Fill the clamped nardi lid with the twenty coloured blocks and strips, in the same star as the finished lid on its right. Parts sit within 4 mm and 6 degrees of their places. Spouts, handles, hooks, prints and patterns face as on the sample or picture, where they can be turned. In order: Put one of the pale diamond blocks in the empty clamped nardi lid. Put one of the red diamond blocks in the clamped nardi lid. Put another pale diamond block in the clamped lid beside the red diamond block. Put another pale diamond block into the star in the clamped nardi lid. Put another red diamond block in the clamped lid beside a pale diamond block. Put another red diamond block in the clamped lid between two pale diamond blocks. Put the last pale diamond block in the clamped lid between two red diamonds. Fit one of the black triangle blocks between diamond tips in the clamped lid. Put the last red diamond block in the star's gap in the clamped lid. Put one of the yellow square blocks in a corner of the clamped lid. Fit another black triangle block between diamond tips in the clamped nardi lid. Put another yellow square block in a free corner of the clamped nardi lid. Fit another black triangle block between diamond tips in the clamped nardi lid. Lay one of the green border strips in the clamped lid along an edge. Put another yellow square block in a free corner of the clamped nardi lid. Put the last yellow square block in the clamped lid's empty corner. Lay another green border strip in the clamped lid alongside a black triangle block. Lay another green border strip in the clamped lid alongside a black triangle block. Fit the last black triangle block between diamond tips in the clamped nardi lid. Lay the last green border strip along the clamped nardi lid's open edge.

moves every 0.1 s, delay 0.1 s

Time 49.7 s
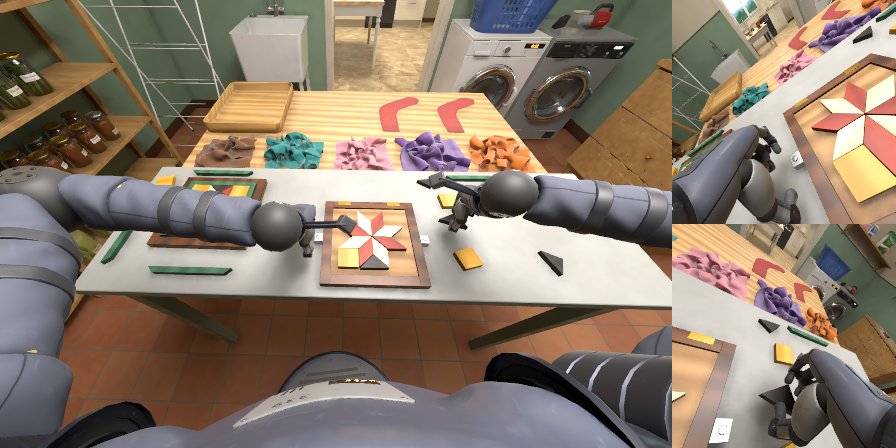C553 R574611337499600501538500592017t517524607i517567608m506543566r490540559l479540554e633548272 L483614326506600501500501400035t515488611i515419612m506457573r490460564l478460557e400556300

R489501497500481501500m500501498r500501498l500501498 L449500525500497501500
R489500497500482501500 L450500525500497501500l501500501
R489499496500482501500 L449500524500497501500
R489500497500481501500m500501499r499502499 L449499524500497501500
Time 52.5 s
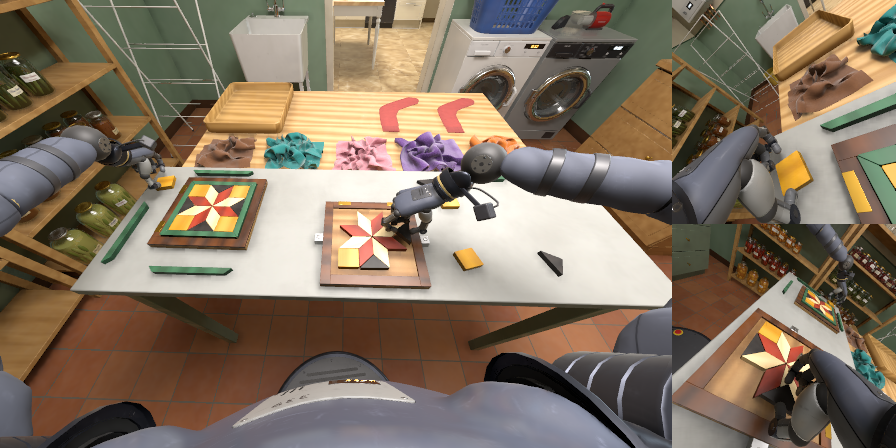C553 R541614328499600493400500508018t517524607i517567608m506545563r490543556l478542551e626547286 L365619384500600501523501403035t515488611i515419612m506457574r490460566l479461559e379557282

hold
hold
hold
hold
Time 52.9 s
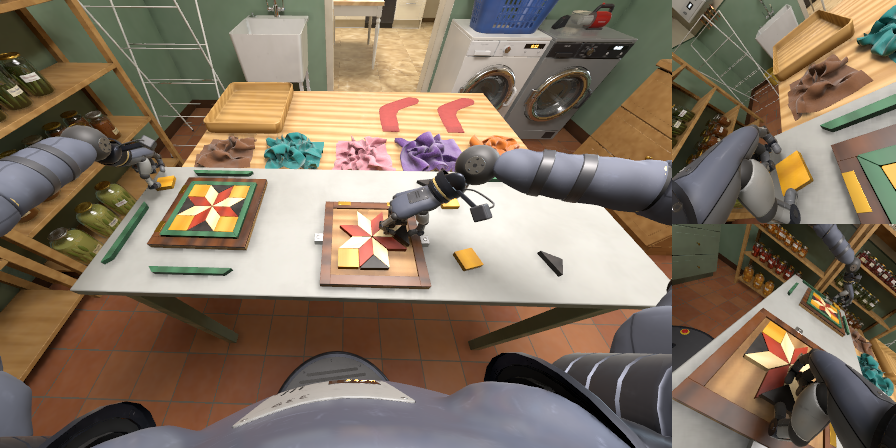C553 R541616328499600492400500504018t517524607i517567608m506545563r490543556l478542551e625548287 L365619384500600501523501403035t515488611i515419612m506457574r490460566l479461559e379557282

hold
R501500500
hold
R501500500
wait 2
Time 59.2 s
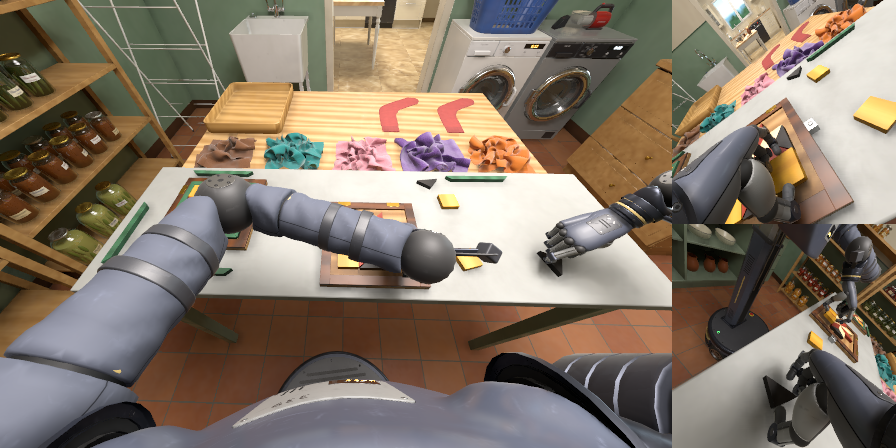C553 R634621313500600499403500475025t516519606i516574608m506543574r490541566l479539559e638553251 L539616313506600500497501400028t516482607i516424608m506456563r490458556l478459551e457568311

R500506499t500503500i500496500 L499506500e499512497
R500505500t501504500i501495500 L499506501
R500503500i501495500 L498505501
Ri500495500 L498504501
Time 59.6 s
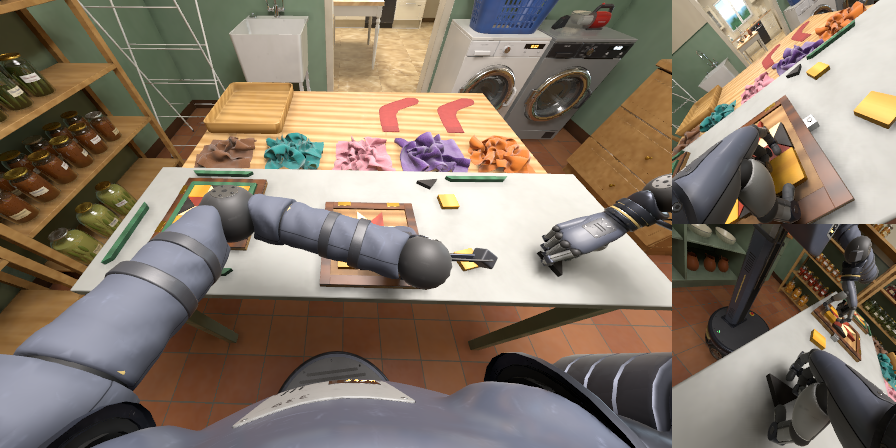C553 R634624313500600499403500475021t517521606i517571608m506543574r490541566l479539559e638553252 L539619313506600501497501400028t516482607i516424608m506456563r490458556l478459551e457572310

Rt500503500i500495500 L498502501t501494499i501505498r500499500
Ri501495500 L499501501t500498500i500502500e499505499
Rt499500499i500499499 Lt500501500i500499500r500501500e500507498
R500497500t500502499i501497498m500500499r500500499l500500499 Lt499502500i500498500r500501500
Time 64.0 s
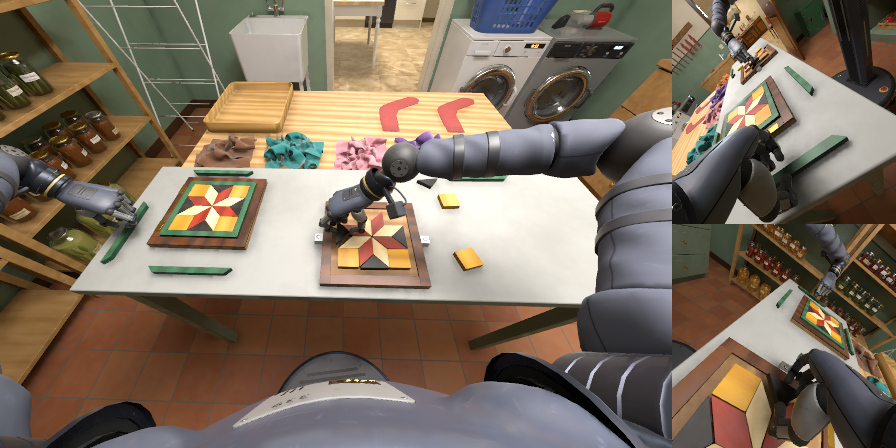C553 R505615330499600492400499504017t518524607i517568608m506544563r490542556l478541551e601543311 L361621338501600500400501503010t517471606i518436607m506457574r490460566l479460560e377560279

R502505500499499499500 L501506498
R501507500 L501507498499500501500
R500507500 L501506499t500496500i500504500
R501506500 L501504500500500500500t500495500i500505500
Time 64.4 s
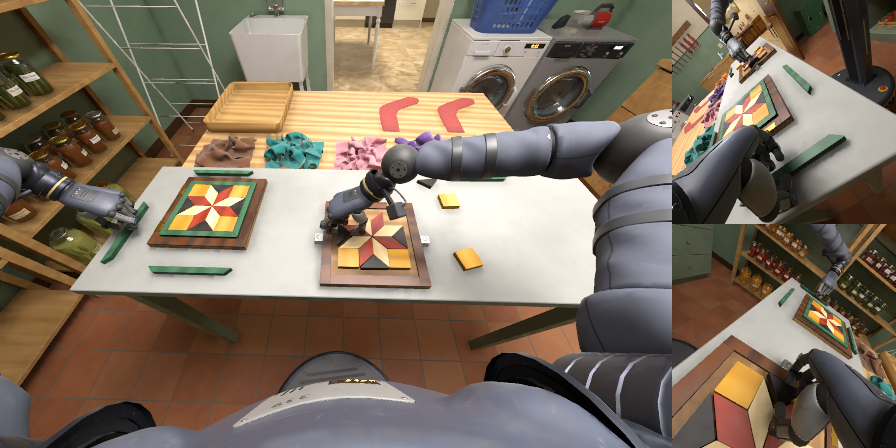C553 R506617330500600491400500503017t518524607i517568608m506544563r490542556l478541551e601544311 L361623338500600500400500503010t517471606i518436607m506457574r490460566l479460560e377561278

R502505500e500499500 L500503501
R503503500 Li500505500
R502501500t500505498i501494497m500501500 L500500500t500501500i500502500
R501501500t500502499i500498499m500501500 Lt500501499i500502499m500500499
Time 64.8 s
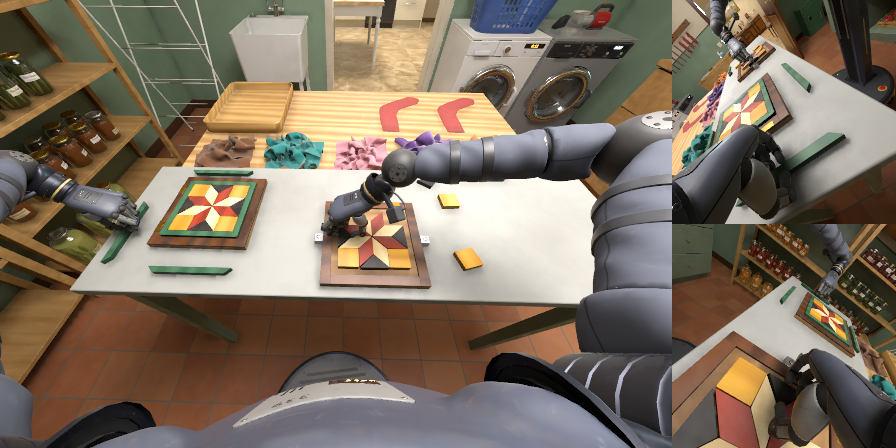C553 R506619330500600492400500503017t518524607i517568608m506544563r490542556l478541551e601544312 L361624338500600500400500503003t517467606i518440608m506457574r490460566l479460560e378562279

Rt500499500i500501500m500499500 Lt501498498i501503498m500500497r500500498l500500498
R500501500t500497500i500502500m500499500 L500497500t501498498r500500497
R501498499t500496500i500504500 L500492499t501496499i501504499m500500497l501500497
R507489498500499500500t499495500i499506500m500500503r500499502l500499502 L504487499500499500500t500496498i501505498m500500497r500500497
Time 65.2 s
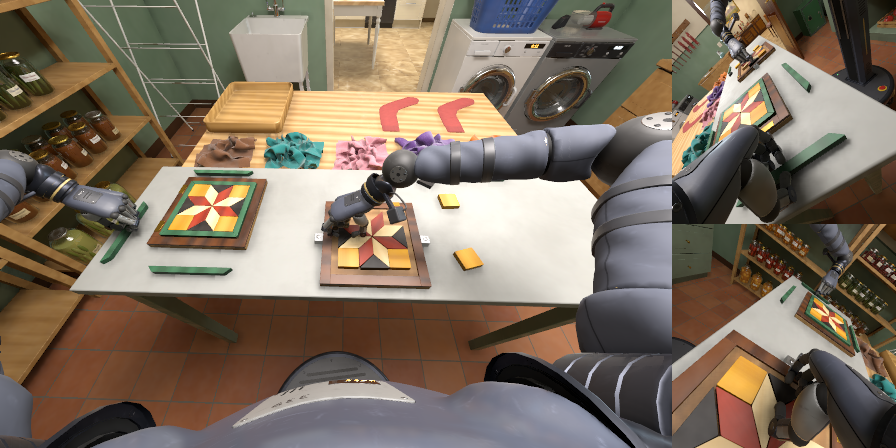C553 R506620330500600492400500503018t518523607i517568608m506544563r490542556l478541551e601544311 L361624338500600500400500503004t518467606i519441607m507457572r490460564l478460558e377561278

R513481497t499497500m500500506r500499504l501497503 L509484498500498500500t500495498i501506497m500500497r500500497l501499498
R523485495501498500500t498491505i498510504m500501507l500498505 L517483496500495500500t500494497i501507497m500500497l500500498e483487475
R532494493501496500500t498493504m500500506r500499506 L527482494500492500500m500500497r500500497l500500498
R541499492501495500500m500500505l500500503 L538483492500489500500
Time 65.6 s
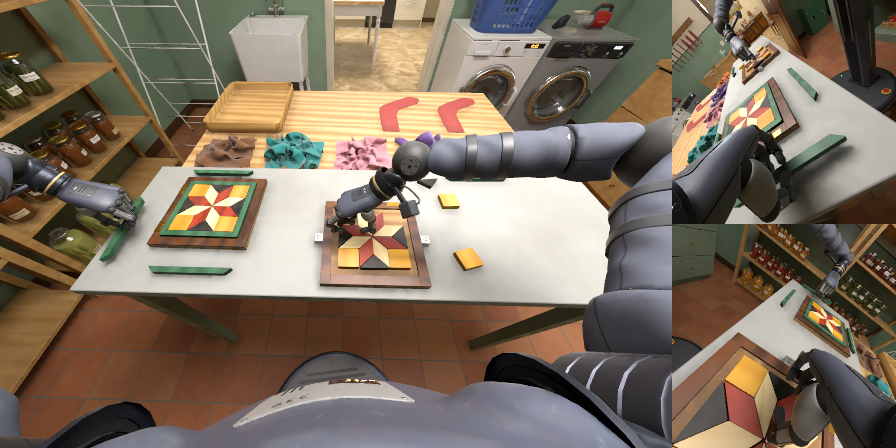C553 R514614328500600493400500501031t516515610i515578611m506544569r490541560l478539555e610544305 L366617337499600500400499497003t518467606i519441608m507457568r490460561l479460555e370556268

R546500491501495500500m500499504r500499505e532505469 L547484491500487499500m500500497r500499497l500499498
R549500491501495500500r500500502l501500502e532504465 L553489489499486499500
R549500491501495500500r500500502e530505463 L555494489499485499500
R549500490501495500500l501500502e528506461 L555498489500485499500m500499498r500499498l500499498
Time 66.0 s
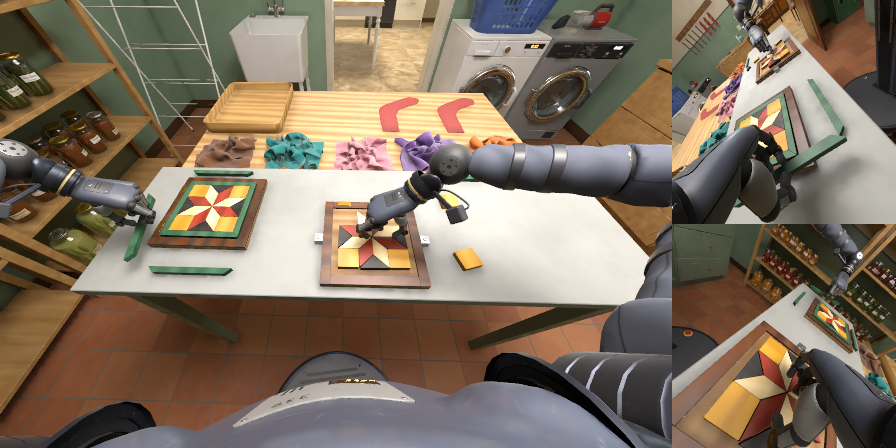C553 R531614325500600494400500494036t515512611i515581612m506543574r490540565l478539557e620546294 L383612333499600499402499481003t518467607i519441608m507457565r490459558l478459553e365554256

R549500491501495500500 L556500489500485499500
R549500491501494500500l500500501 L556501488499485499500
R549501491501494500500 L556501488499484499500m500499499r499499499
R549500491501495500500 L555500489500484499500
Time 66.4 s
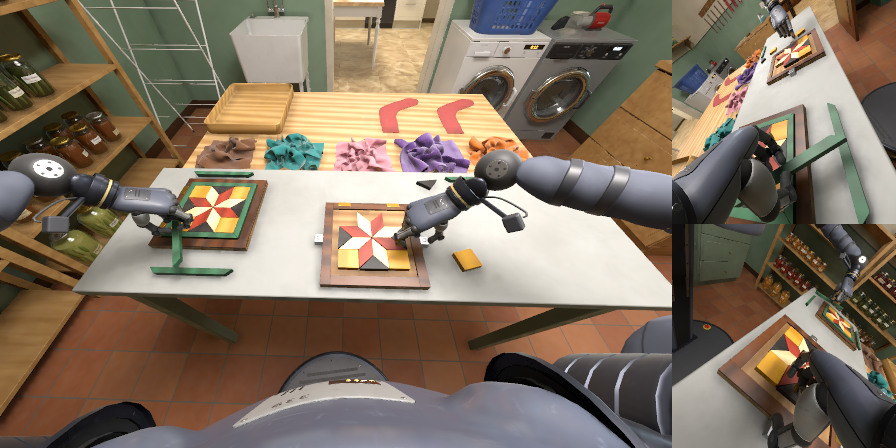C553 R552615321500600496401499487036t515512611i515581612m506543574r490540566l479539559e631549277 L407613328500600498408499460004t518467607i519441608m507456563r490458556l478458551e363553248

R548501491501495500500 L555499489500485499500
R545506492501495499500 L555499489500485499500
R540511492501496499500 L556499489499485499500
R530512495501497500500 L556500489499484499500
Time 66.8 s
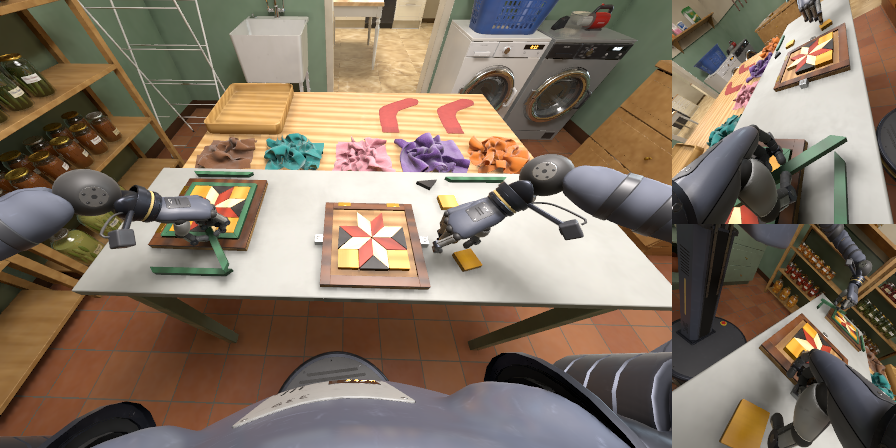C553 R572616317500600498402499479036t515512611i515581612m506543574r490540566l479539559e636551262 L430612324501600498420499440004t518467607i519441608m507455563r489458556l478458551e363554249

R520510497 L555500489499484499500e509501532
R510506498 L554500489500484499500e515503540
R503501499500499499500 L554500490500484499500e520506547
R500499501 L555500490500484499500e528510554
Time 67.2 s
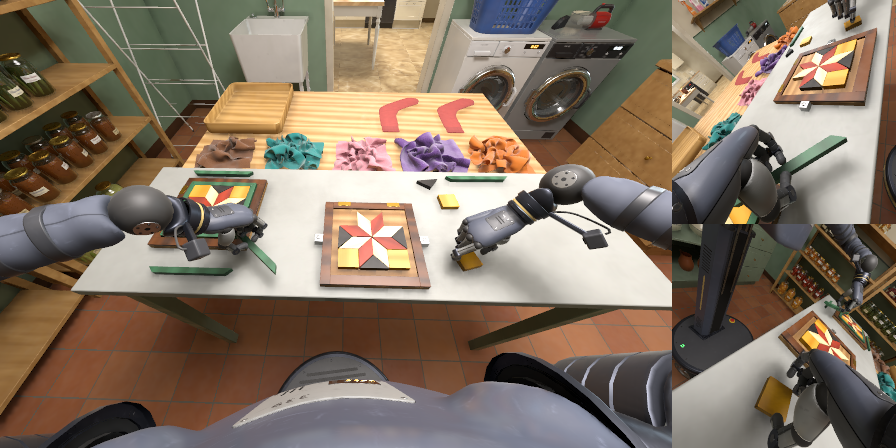C553 R581620315499600499403499476036t515512611i515581612m506543574r490540566l479539559e637552257 L454612319502600497435499424004t518467607i519441608m507455563r489458556l478458551e367554262

L555500490500484499500e538512559
L555500489500484499500e547514560
L555500489500484499500e558514559
L556500488499484499500
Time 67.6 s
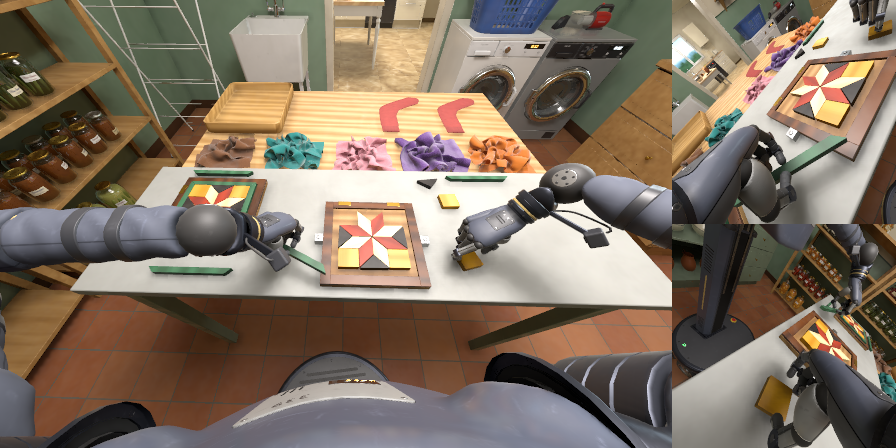C553 R581619315500600499403500476036t515512611i515581612m506543574r490540566l479539559e637552257 L480611313504600498457500410004t518467607i519441608m507455563r489458556l478458551e390560292

R500500499 L556500488499484499500
L555500489500485499500
L554500489500485499500e578511528
L551502489500486500500e575509519
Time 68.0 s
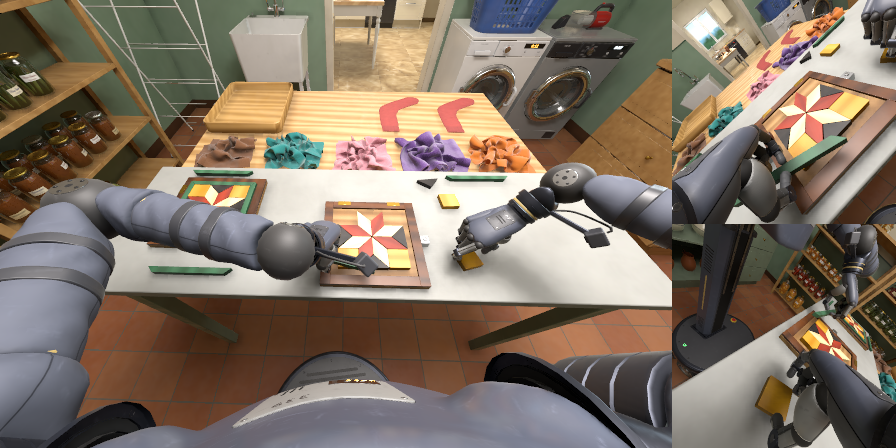C553 R581619315500600499403500476036t515512611i515581612m506543574r490540566l479539559e637552257 L501611309506600499475500403004t518467607i519441608m507455563r489458556l478458551e413565306

L545505489500488500500e565509510
L534508492500491500500e547511503
L522508495500494499500
L510505497500497499500
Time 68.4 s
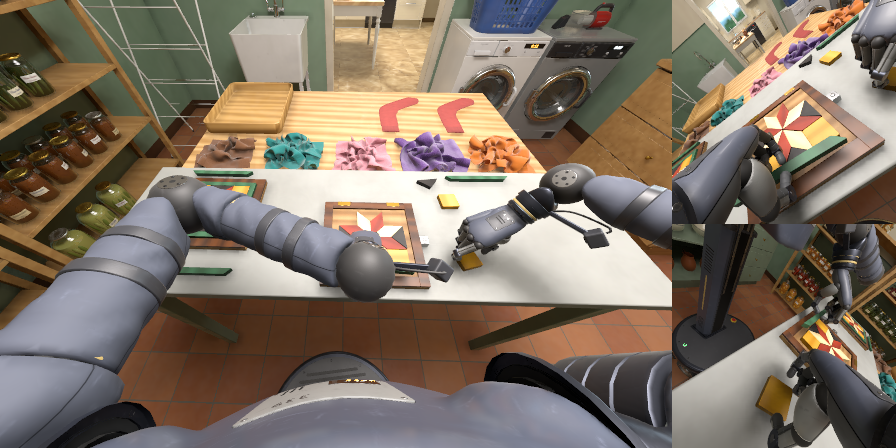C553 R581620315500600499403500476036t515512611i515581612m506543574r490540566l479539559e637552257 L521614305506600499494500400004t518467607i519441608m507455563r489458556l478458551e443571311

L503501499
L500500500
hold
L500501500
R500504501 L500507502500499499500
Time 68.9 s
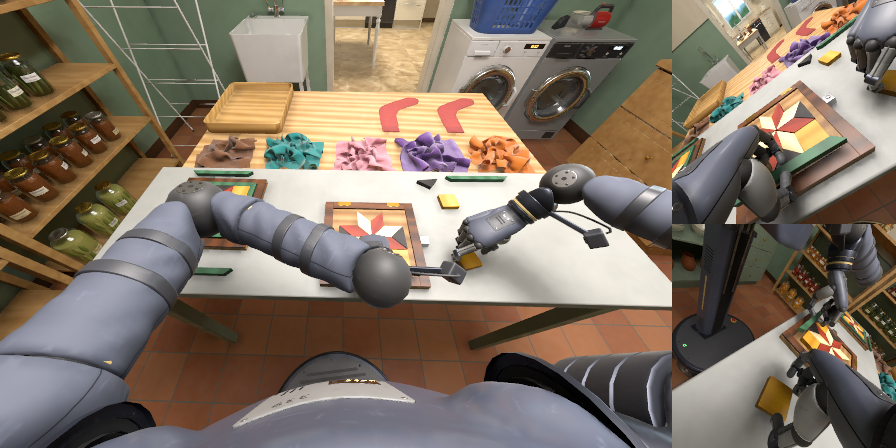C553 R581620315500600499403500476036t515512611i515581612m506543574r490540566l479539559e637552257 L523615305507600500496500400004t518467607i519441608m507455563r489458556l478458551e444571311

R499508501 L500512503499498498500
R499510501 L500510504
R499509500t501505496i501496495 L500505504
R500506499i501495495 L500504502
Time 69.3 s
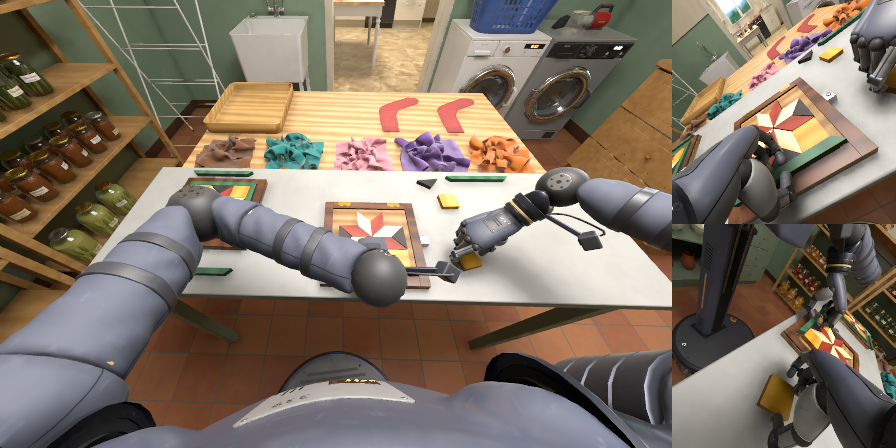C553 R581622316500600499403500476036t515512611i515581612m506543574r490540566l479539559e637552258 L523619306508600499498499400004t518467607i519441608m507455563r489458556l478458551e443573310

R500503500 L500504500t500495498i501505497
R500501500t501504498i501496499 L500503500t500498499i500502499
Ri500499500 Lt500501500i500499500
Ri500497499 Lt500503501i500498500
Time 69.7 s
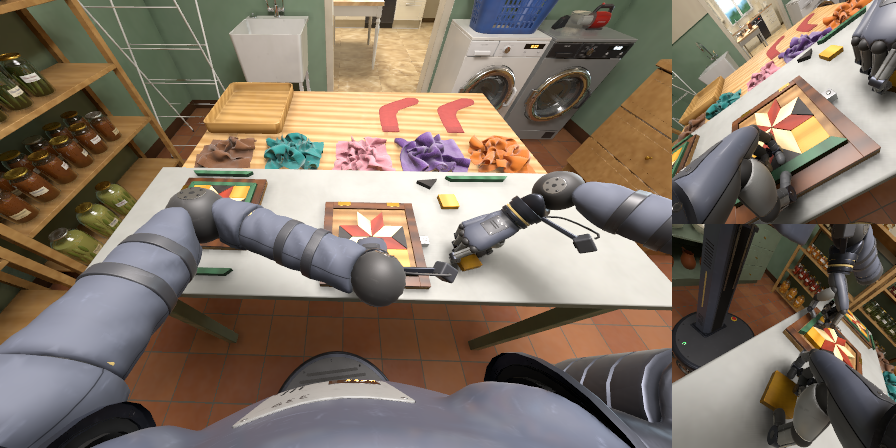C553 R581624316500600499403500476028t516517607i516576608m506543574r490540566l479539559e637552259 L523620306508600499498499400004t518467607i519441608m507455563r489458556l478458551e443574310

Rt500504500i501496499m500500497r500500497l500501498 Lt500504500i500496500
Rl501500497 Li499494500m500501503r500501502l500501501
Rt500504499i501495499m500500497 Lt500501499m500501506r501503503l500500503
Rm500500497r500500497l500500498 Lr500502506l500501504
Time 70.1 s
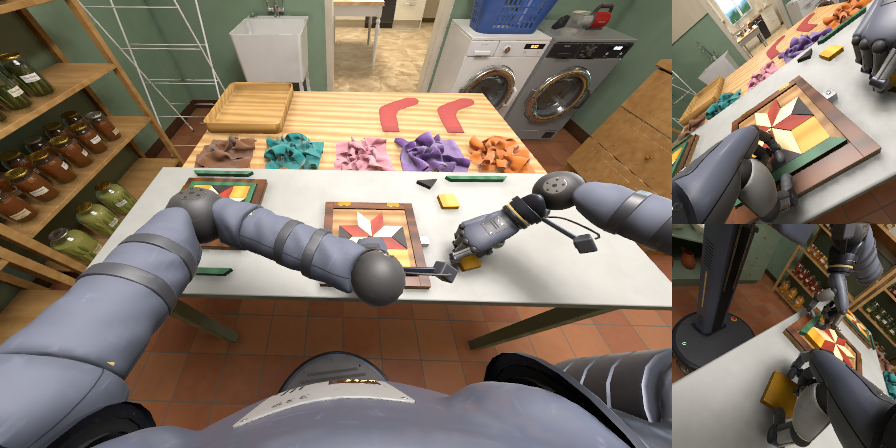C553 R581624316500600499403500476027t516518607i517576607m506543571r490540563l479539557e637552259 L523620306508600499498499400010t518471607i518437608m507455564r490458557l478459552e443574310

Rm500500497l500501498 Lm500500506r500501504
Lm500500506r500500503l501502505
R500500500t500505499i501494499m500500497r499501498l500501498 Lr500500502l501502503
R500496500 L500496500r500500502l501501503
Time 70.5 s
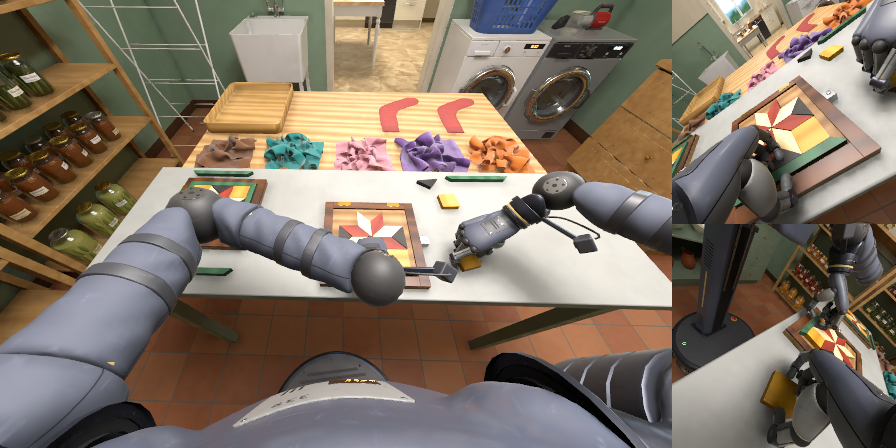C553 R581624316500600499403500476027t516518607i517576607m506543568r491540561l479540555e637552259 L523620306508600499498499400010t518471606i518435608m507456571r490460562l478460556e443574310

R499492500t500506498i501493498m500500497r500501497l500501498 L499492500m500500501r500500502
R496488501500501500500 L496488500r500500502l500500502
R492485503t500507499i500492498m500501498r500501497l500501498 L492485501r500500502
R484483507499502500500 L484483504e486483503
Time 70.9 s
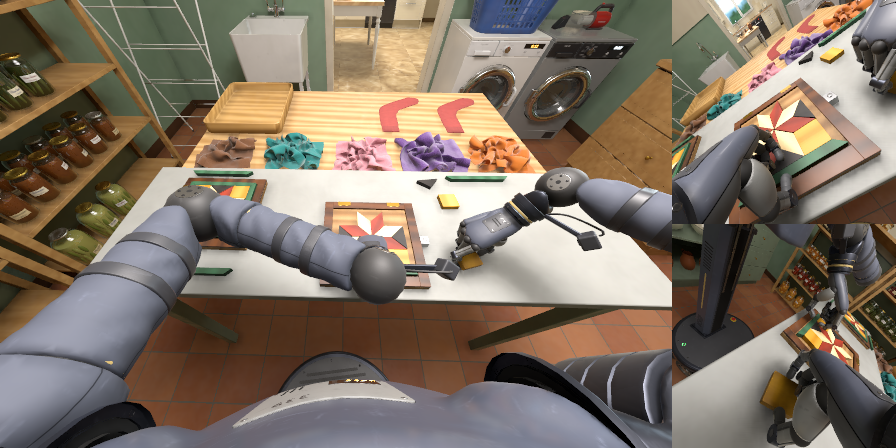C553 R581621316500600499403500476027t517518607i517577608m506544565r490541558l478541553e637552258 L522617306509600499498499400010t518471606i518435608m507456574r490460564l478461559e442573310

R474483511499503500500 L475483506500499501500e476471505
R464483514499504500500t500507498m500501498r500501499l500500499e493493526 L465484509r500500501l501500500e466473501
R457485517499504500500e490490533 L457484511500498501500e456481496
R452490520499505500500 L452483512500498501500e448484491
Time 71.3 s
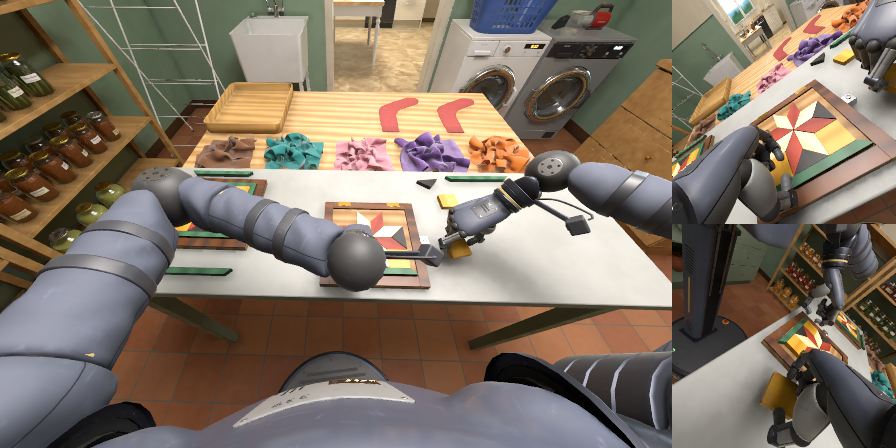C553 R568613321500600498402500481028t516518607i516576608m506545563r490542556l478542551e634549269 L510609309508600499499499400010t518471606i518435608m507456574r490460566l479461560e427562311

R449496520499506500500 L449481512500498502500
R449499520499506500500 L449481512500498502500
R449500520499506500500 L450481512500498502500
R449500521499506500500 L450481512500498501500
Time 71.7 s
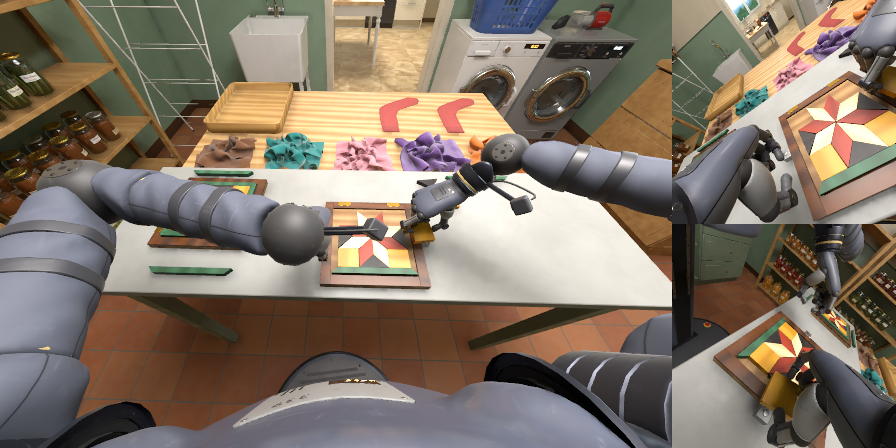C553 R550611328500600496401500488028t516518607i516576608m506545562r490543556l478542551e628547283 L492602314506600500502500400010t518471606i518435608m507456574r490460566l479461560e410557306

R449500521499505501500e468494541 L449482512500498501500e449485467
R449500520499505501500e464493539 L449488512500498502500
R450501520499506500500 L450494512500498502500
R453504519499506500500 L450498512500498501500
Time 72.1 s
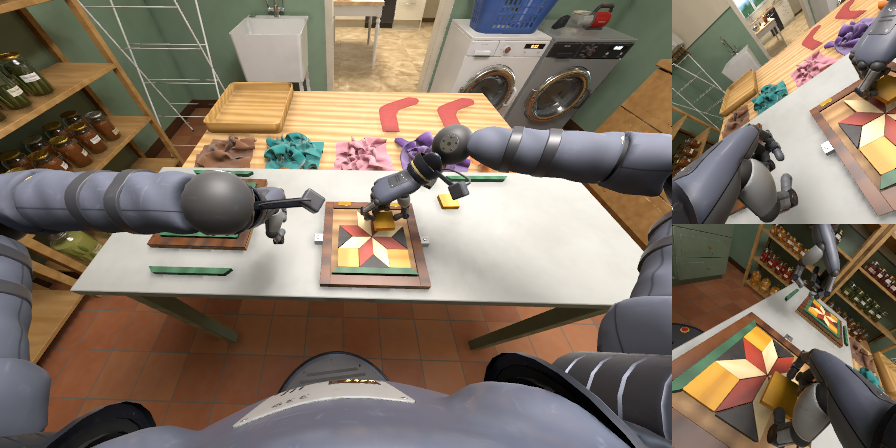C553 R525611338500600493400500497028t516518607i516576608m506545562r490543556l478542551e610543304 L467595320503600500505500400010t518471606i518435608m507456574r490460566l479461560e384552287

R459508517500505501500 L449500512500498501500
R469510513500503501500 L449500513500498502500
R479509508500502500500e480502513 L451500512500498502500
R490506504e490498506 L455499511500498501500
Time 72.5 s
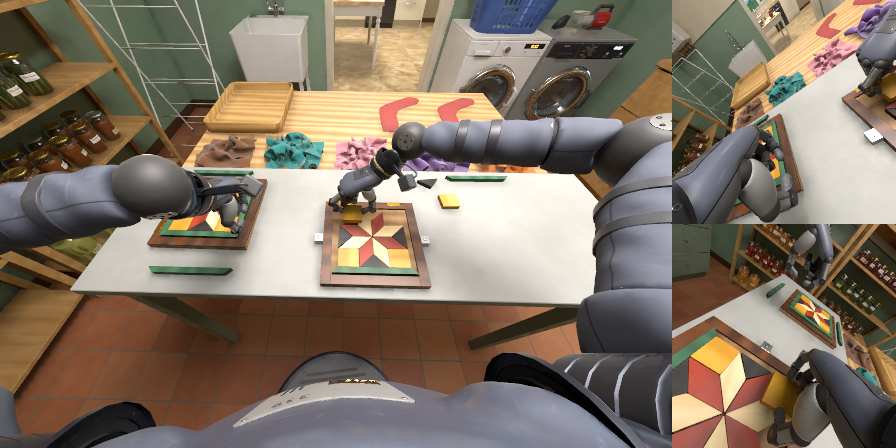C553 R511614344499600492400500502028t516518607i516576608m506545562r490543556l478542551e601545312 L448595325502600500508500400010t518471606i518435608m507456574r490460566l479461560e373552273

L459499510500498501500
L469500507
L479500505501499501500
L490500503
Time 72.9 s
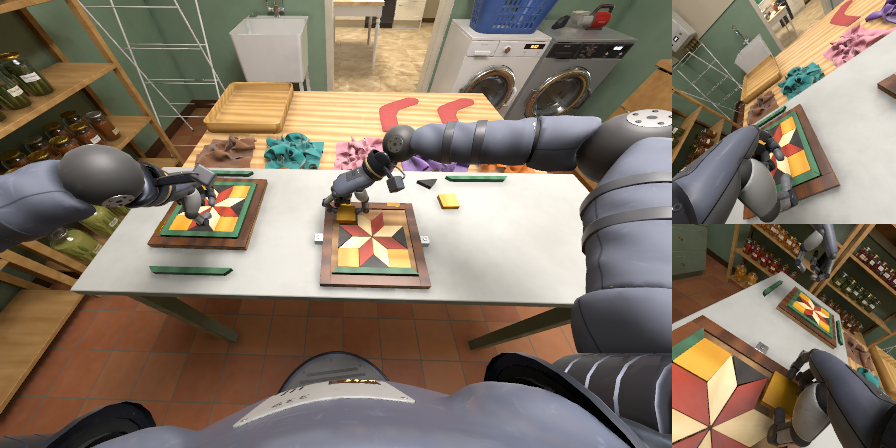C553 R508616346500600492400500504028t516518607i516576608m506545562r490543556l478542551e598545314 L431595329501600499510499400010t518471606i518435608m507456574r490460566l479461560e366552259

L497500501
hold
hold
R502502500498499500500 L498504496500501499500
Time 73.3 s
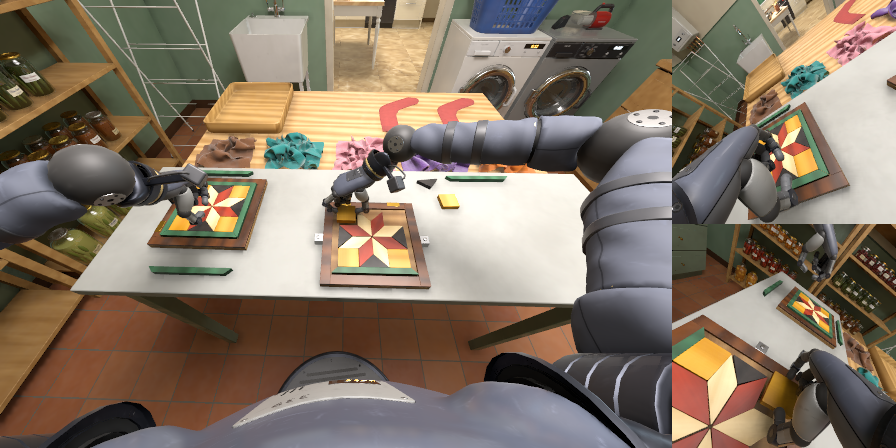C553 R508616346500600492400500503028t516518607i516576608m506545562r490543556l478542551e598545313 L428595330500600500510500401010t518471606i518435608m507456574r490460566l479461560e365552256

R503504501495498501500 L494510491500502498500
R502506501 L489518484500503496500
R500507500 L485525479500503494500
R500506498 L481531473501504493500
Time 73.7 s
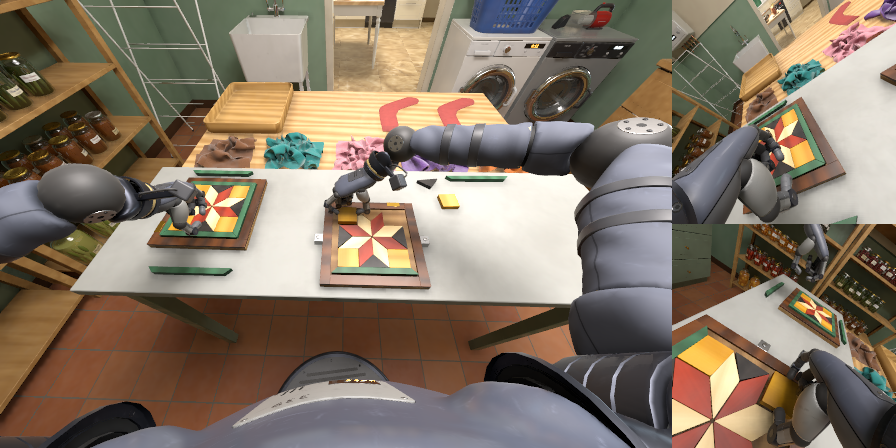C553 R509618346499599488400499502028t516518607i516576608m506545562r490543556l478542551e597547314 L425600325504600500507500400010t518471606i518435608m507456574r490460566l479461560e363553249

R501504498 L478535469501505492500
R502503498 L479534470501506492500
R502502499t499505499i501494498 L482531474500505493500
Rt500502500i501498500 L486524481500503495500
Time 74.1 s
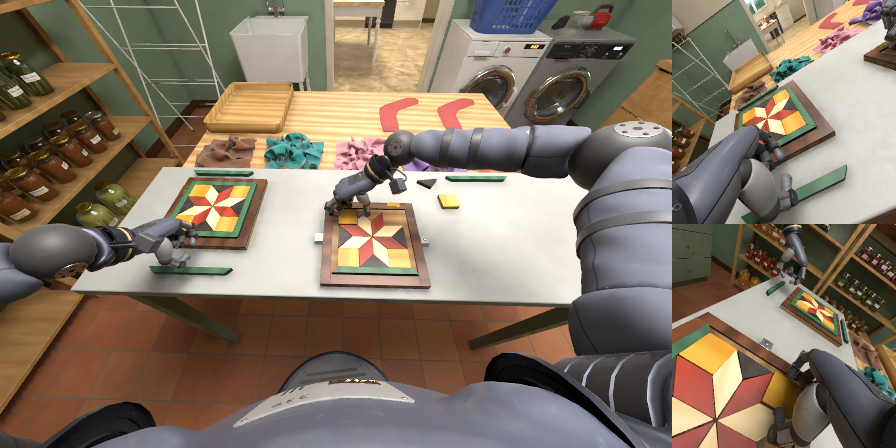C553 R509620345499599488400499502028t516518607i516576608m506545562r490543556l478542551e598548314 L417615313515599500500500400010t518471606i518435608m507456574r490460566l479461560e362552227

R501501500t500499500i500501500 L490516487500502496500
Rt500498500i500503500 L495508493
R501499500i499503500
R506490501
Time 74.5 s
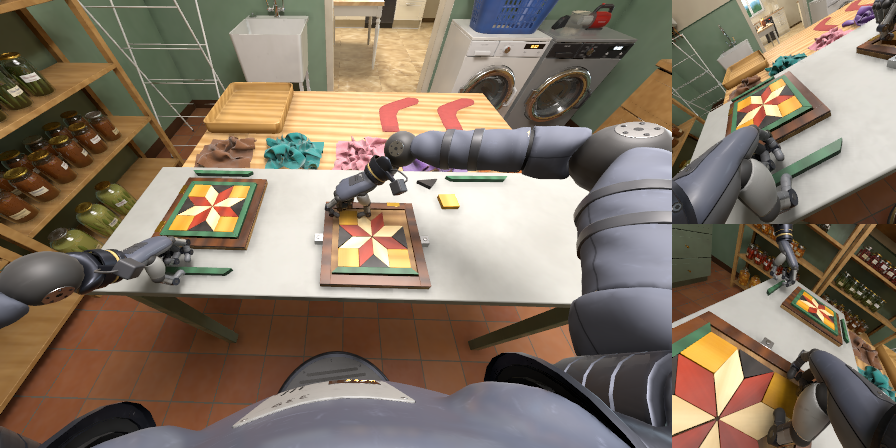C553 R509620345499599488400499502030t516517607i516578608m506545562r490543556l478542551e598549314 L414621308520598500497500400010t518471606i518435608m507456574r490460566l479461560e362549219

R513481503t499496504i499503504m500499502r500499501l500499501
R523484506501500500500m500499505r500499504l500500503
R531494508m500499506l500499503e519498487
R540500510502499500500m500500506r500499507l501499506e522500484
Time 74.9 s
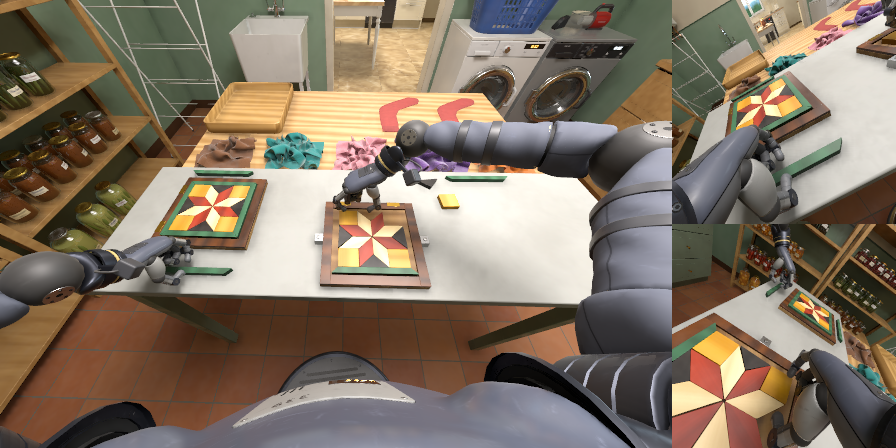C553 R518615347499599489400499502035t515512611i515581612m506544567r490541559l478541553e604547310 L414621308520598500497500400010t518471606i518435608m507456574r490460566l479461560e362549219

R547500512502499500500m500500506e523502482
R549500512502499500500m500500505r500499505e522505482 L500500500
R549500512502499500500l500500502e520504482
R549500512502500499500m500500502e517503484
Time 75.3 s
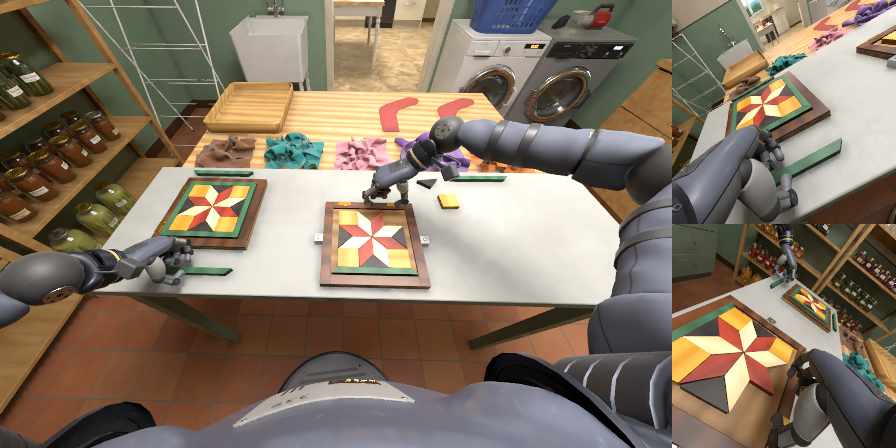C553 R536615352499600492400499500035t515512611i515581612m506544573r490540565l479540558e611548304 L414621308520598500497500400010t518471606i518435608m507456574r490460566l479461560e362550219

R549500512502500499500e514502486
R549500512502499499500l501499501e513503486
R549500512502499500500e511502487
R548500512502499500500
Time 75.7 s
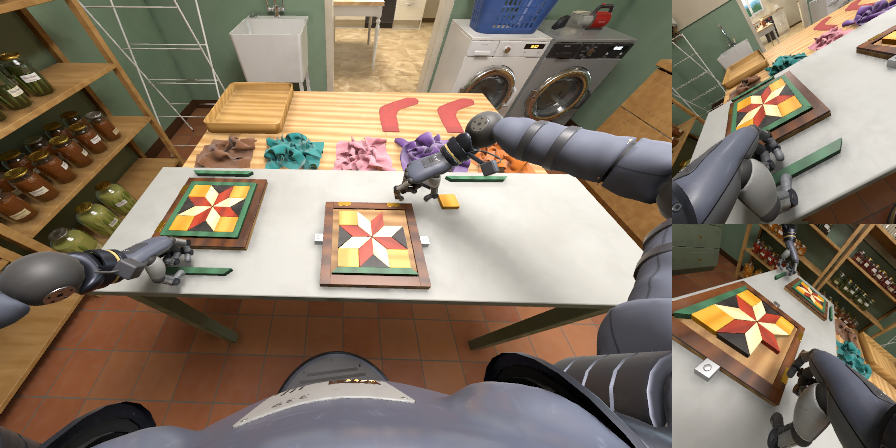C553 R557615357499600495400499500036t515512611i515581612m506544574r490540566l479539559e618549297 L414621308520598500497500400010t518471606i518435608m507456574r490460566l479461560e362549219

R548501512503499499500
R544506511
R540511510502500500500
R530512508
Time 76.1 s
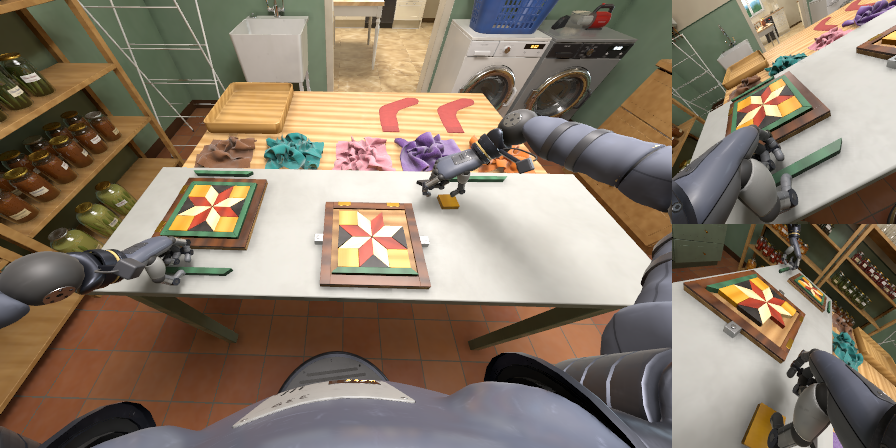C553 R577616362499600498400499499036t515512611i515581612m506544574r490540566l479539560e621551293 L413621308520598500497500400010t518471606i518435608m507456574r490460566l479461560e362549219

R520510505
R509505503
hold
hold
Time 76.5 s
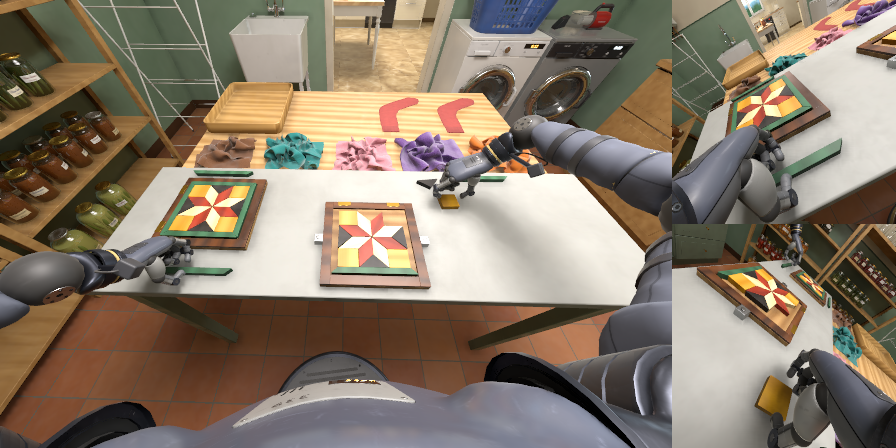C553 R584620364499600499400499499036t515512611i515581612m506544574r490540566l479539560e621554293 L413621308520598500497500400010t518471606i518435608m507456574r490460566l479461560e362549219

hold
R500504499e500497500
R500508499500500499500
R500509500
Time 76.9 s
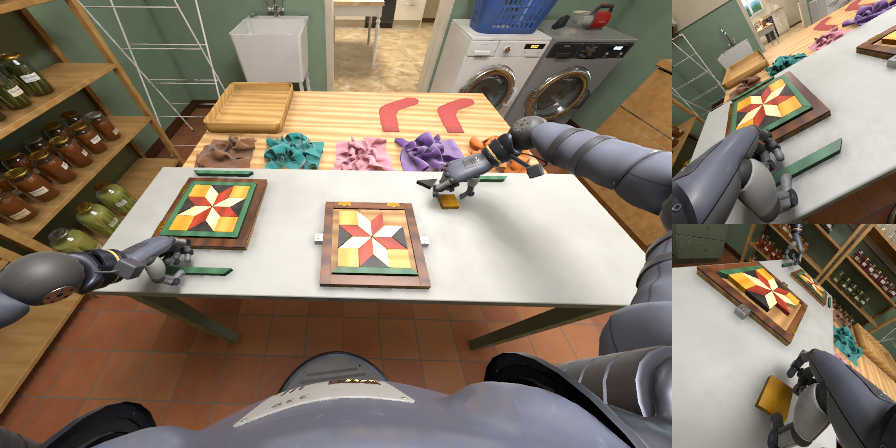C553 R584621364499600499400499499036t515512611i515581612m506544574r490540566l479539560e621553293 L413621308520598500497500400010t518471606i518435608m507456574r490460566l479461560e362549219

R500509500t501504496i501496496
R500507500t501505495i501495495
R500504500
Rt500504498i500496499
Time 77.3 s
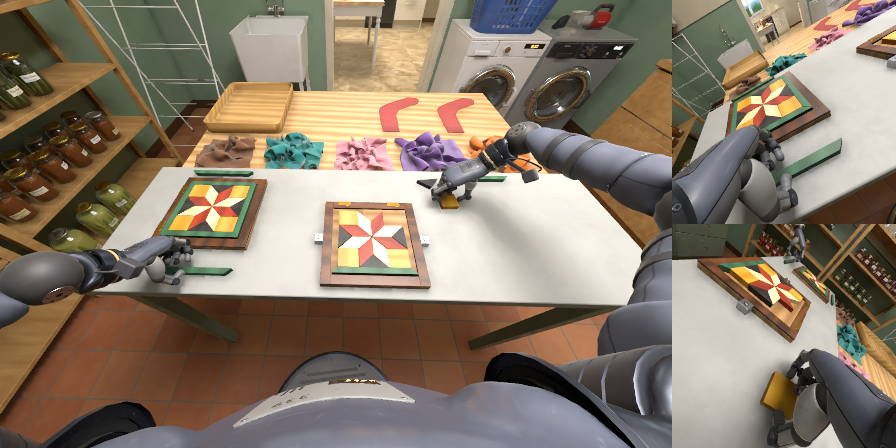C553 R584624364500600499400500499029t516516607i516577608m506544574r490540566l479539560e620554294 L414621308520598500497500400010t518471606i518435608m507456574r490460566l479461560e362549219

Rt500501500i500499500
Rt500503500i500497500m500500499l500500499
Rt500504500i500496499m500500497r500500497l500500498
R500497500t500504499l500500497
R500492499t501505499i501495499m500500497r500500497
R497487498m500500497r500500497l500500497
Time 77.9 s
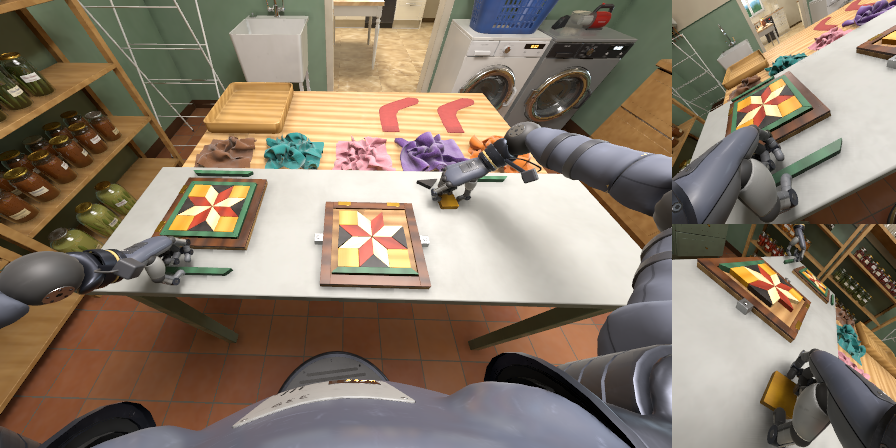C553 R584623364500600499400500499028t516518607i516576608m506544572r490540564l479539558e620554294 L413621308520598500497500400010t518471606i518435608m507456574r490460566l479461560e362549219

R493485497t500506498i501494498m500500497r500500497
R486484494i501493498m500500497r500500497l501501498
R478483491499500500500t500507498m500500497r500501497l501501498
R470483487498501500500
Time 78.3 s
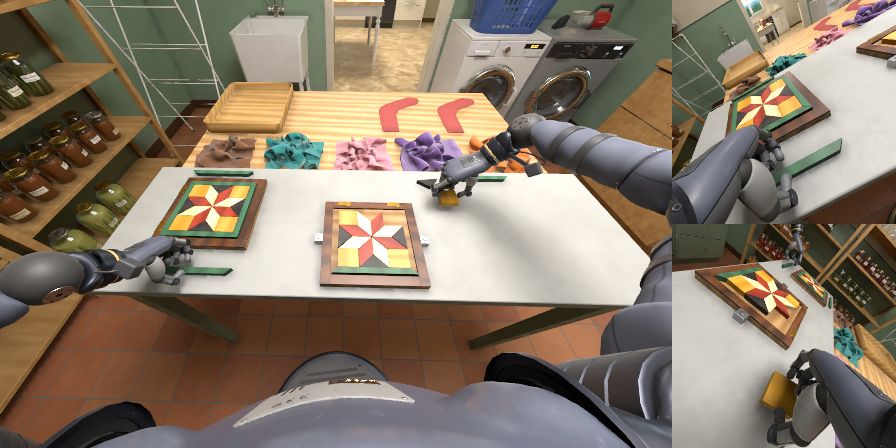C553 R581618362500600499400500499027t517518607i516577608m506544568r490540560l479539555e622552292 L413621308520598500497500400010t518471606i518435608m507456574r490460566l479461560e362549219

R464484484i501492498m500500497r499501498l500501498e502491497
R459490483498501500500e500490499
R457496482498502501500
R456500481498502501500m500501498r500501498l500501499
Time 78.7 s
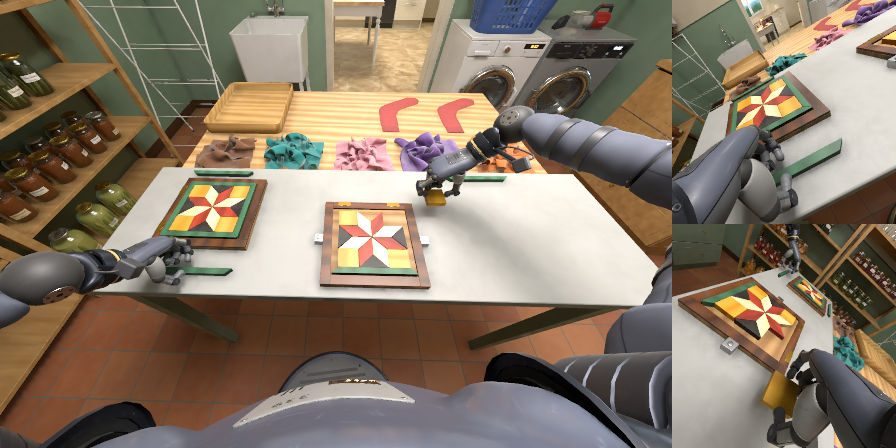C553 R566612356501600497400501500027t517518607i516577608m506544565r490541558l479541553e622549291 L413621308520598500497500400010t518471606i518435608m507456574r490460566l479461560e362549219

R457501481498501500500
R459504482498501500500
R464508485e492499510
R473510488499501501500r500501499l500500499e493497508
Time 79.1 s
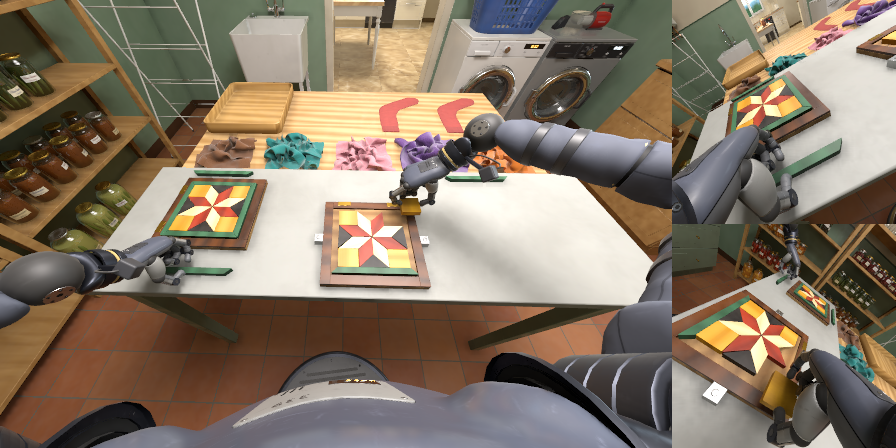C553 R546613347500600494400500502028t517518607i516577608m506545563r490542556l478542552e620548295 L414621308520598500497500400010t518471606i518435608m507456574r490460566l479461560e362549219

R482509492499501501500e494501507
R491505496e497501503
Re499500501
hold
